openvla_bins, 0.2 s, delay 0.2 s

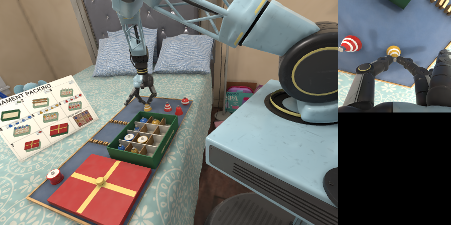R -138 -70 1066, 4 84 54, -100 4 2, 6, tips 0 -16 175, 30 116 165, 0 14 178, -30 112 167. Base. Camera 570, -12 -84 -54

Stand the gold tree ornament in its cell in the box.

128 127 127 128 128 128 0 128 128 128 128 128 128 128 128 128 128 127 128 128 128 128
